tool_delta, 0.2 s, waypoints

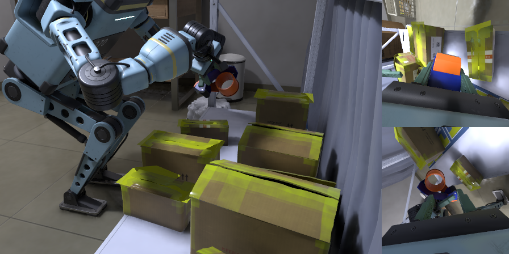R 73 267 1066, 26 69 68, -54 69 -49, 56. L 53 352 1189, -20 77 -61, 39 63 67, 58. Base. Camera 899, 0 40 92, 100 0 0

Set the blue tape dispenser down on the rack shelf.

R508467506496492464500 L500474529507494481491 B500500500
